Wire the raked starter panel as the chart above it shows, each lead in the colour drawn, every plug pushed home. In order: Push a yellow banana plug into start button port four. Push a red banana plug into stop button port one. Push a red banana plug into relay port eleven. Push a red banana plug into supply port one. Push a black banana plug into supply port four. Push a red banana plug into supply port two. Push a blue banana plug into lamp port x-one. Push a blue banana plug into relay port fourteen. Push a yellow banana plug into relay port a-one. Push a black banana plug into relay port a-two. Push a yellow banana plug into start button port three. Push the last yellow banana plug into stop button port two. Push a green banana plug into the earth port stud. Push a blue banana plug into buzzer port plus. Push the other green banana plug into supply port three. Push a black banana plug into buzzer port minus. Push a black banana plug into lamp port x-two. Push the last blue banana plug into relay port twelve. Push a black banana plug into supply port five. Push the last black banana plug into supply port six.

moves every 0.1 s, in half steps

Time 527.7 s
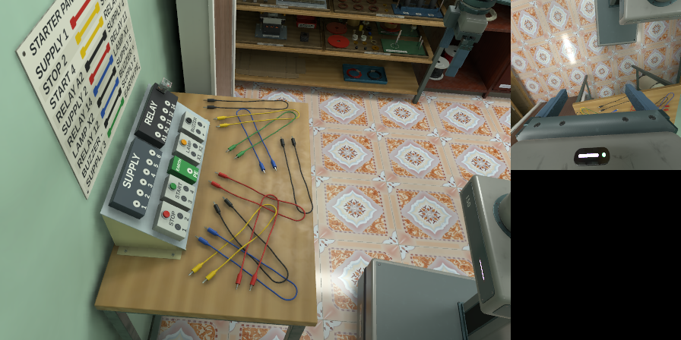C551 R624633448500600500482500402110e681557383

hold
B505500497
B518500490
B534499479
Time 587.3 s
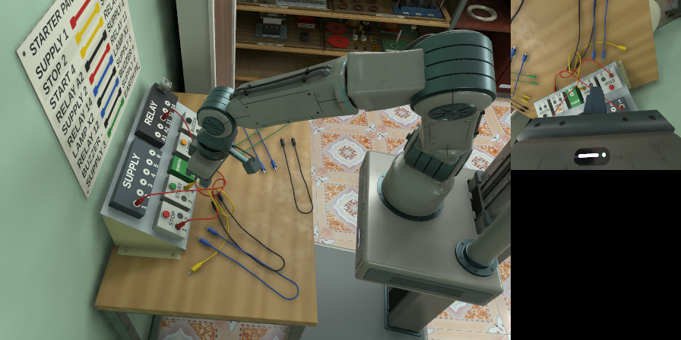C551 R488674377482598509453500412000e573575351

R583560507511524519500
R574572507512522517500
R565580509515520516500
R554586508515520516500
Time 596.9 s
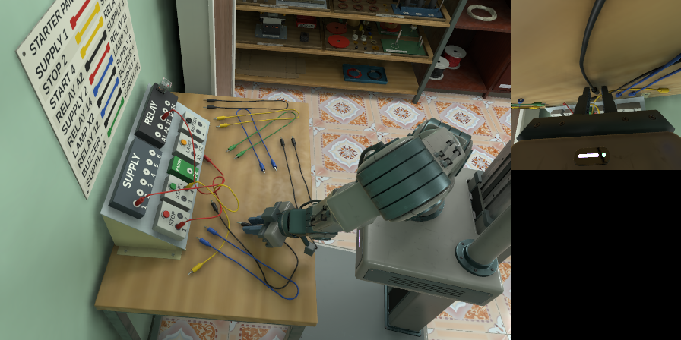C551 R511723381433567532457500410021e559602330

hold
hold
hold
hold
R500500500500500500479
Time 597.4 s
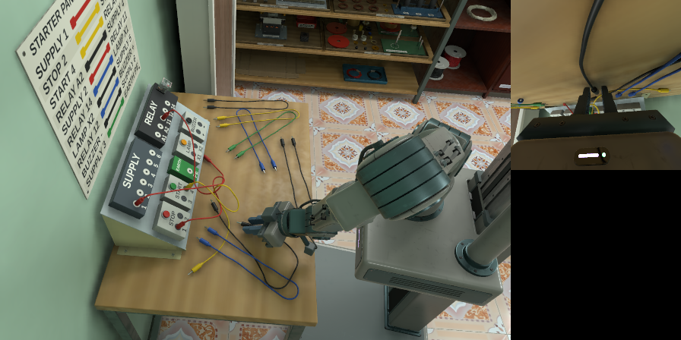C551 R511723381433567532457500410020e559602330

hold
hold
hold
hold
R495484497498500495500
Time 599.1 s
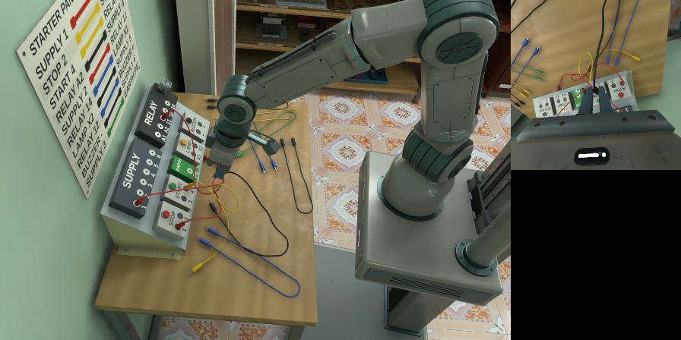C551 R491674387486599505472501404010e574567371

R409478528493486481500
R407490528495484482500
R404496529497484483500
R404502529497482483500
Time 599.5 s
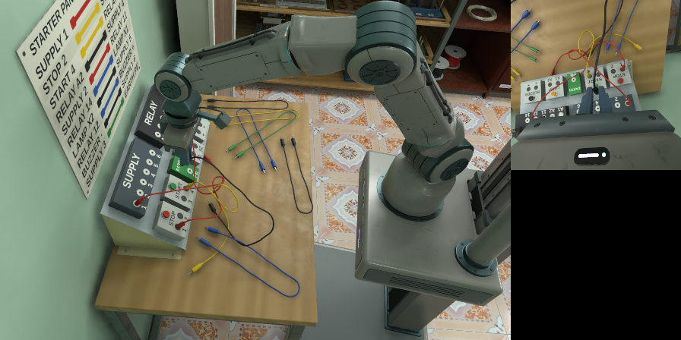C551 R471672393500600500484501401010e553579374

R403506531498480486500e400586523
R417520525498484490500
R440538514500488496500
R461544508
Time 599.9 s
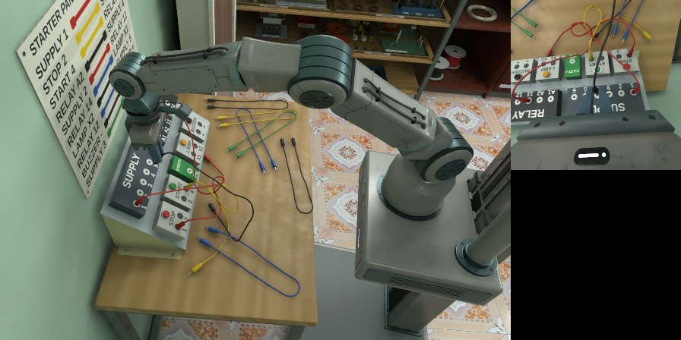C551 R455678398507600500495500400010e535596379

R476540504500498500500
R488526501
hold
R501500498
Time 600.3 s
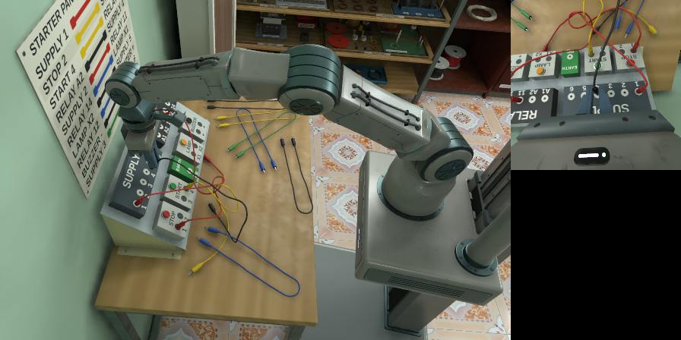C551 R453683398507600500495500400010e531601380

hold
hold
hold
hold
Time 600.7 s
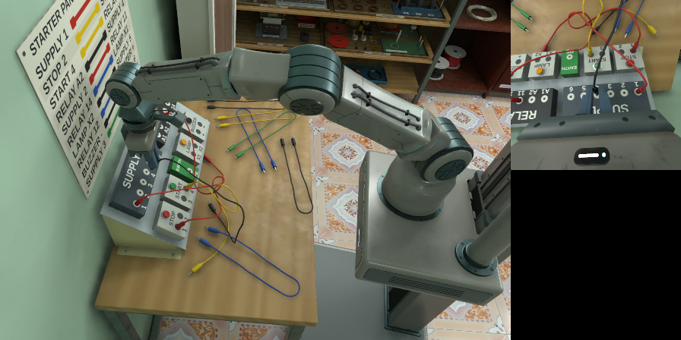C551 R453683398507600500495500400010e531601379

R496502500
R492504498
R491506500
R493508501
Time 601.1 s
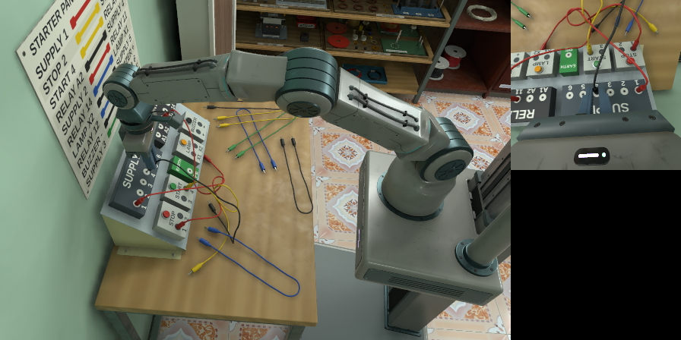C551 R451684398508600500495500400010e530603380

R493508501
R494508499
R491512500
R491516500
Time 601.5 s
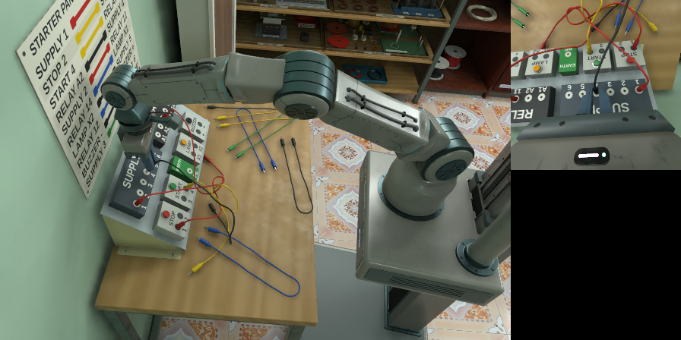C551 R451684398508600500495500400010e529605380

R488520501
R486524502
R483528503
R483530503
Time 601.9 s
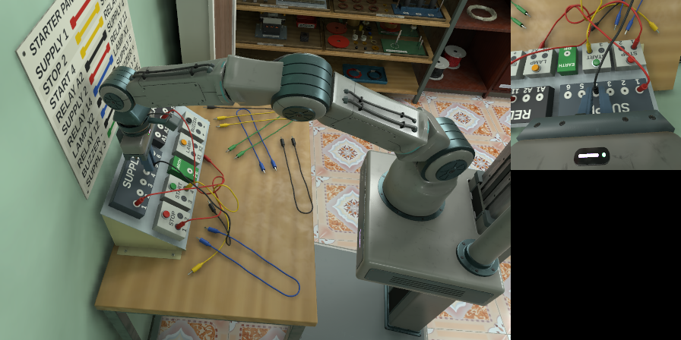C551 R450686398508600500495500400011e528606381

R483528503
R491518500
R491514500
R491514500
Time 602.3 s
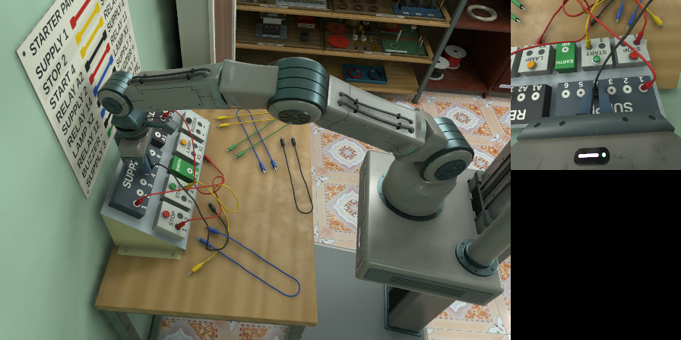C551 R448689398508600500495500400010e527609381

hold
hold
hold
hold
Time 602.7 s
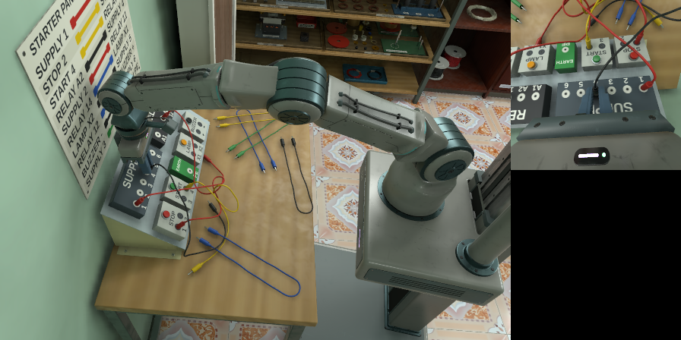C551 R448689398508600500495500400010e527609381

hold
hold
hold
hold
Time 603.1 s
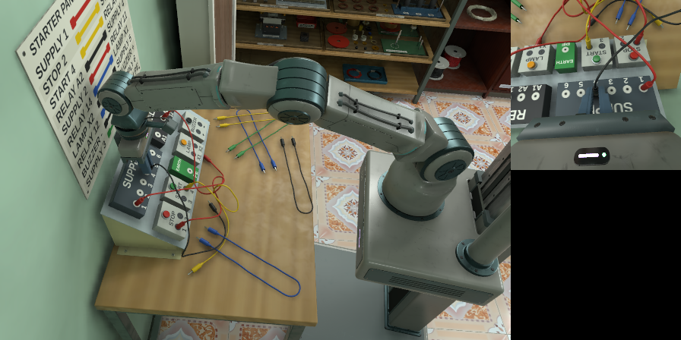C551 R448689398508600500495500400010e527609381

R496506500
R498502499500500500511
R500500500
hold
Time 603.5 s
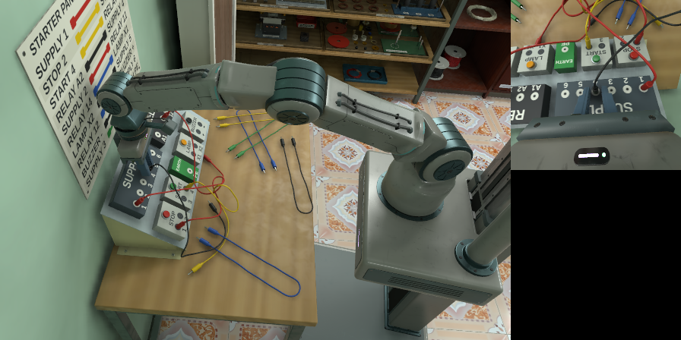C551 R448689398509600500495500400021e527609381

hold
R500494500
R503474499
R506448501
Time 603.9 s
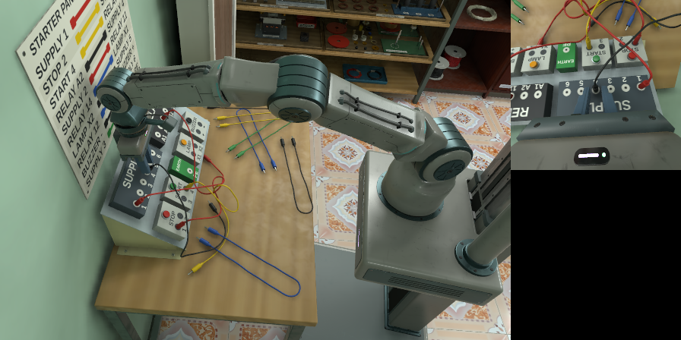C551 R448685398508600500495500400021e528607381

R516426508499504502500
R527420517500512504500
R549444537502522510500e553428492
R566476556502530514500e564422491
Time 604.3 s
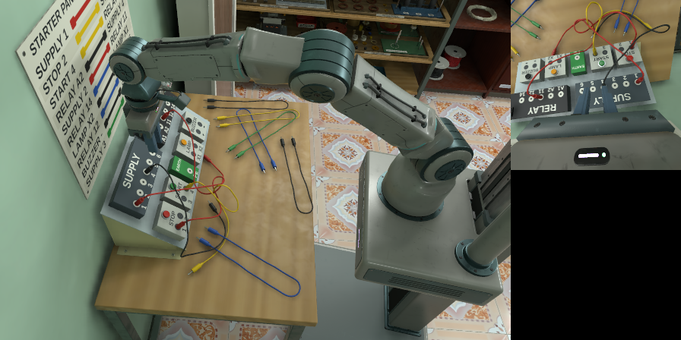C551 R456672403503600500483500401021e536595381

R575496567503532517500
R575506569505528518479
R571524565507526519500
R566542561507524517500
